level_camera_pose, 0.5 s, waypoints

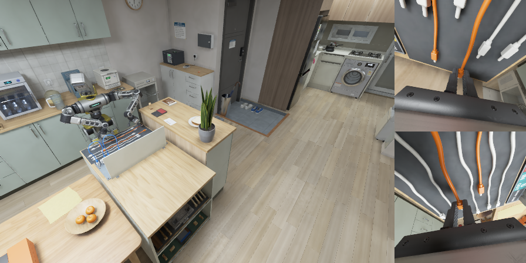R -945 1106 1284, -30 88 -36, 67 -7 -73, 13. L -650 1107 1606, 33 88 33, -78 7 62, 13. Base. Camera 1151, 0 60 80, 100 0 0
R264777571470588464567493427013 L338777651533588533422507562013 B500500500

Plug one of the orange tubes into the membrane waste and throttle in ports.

R269765568511597480536478409000 L342765647520598491407522530000
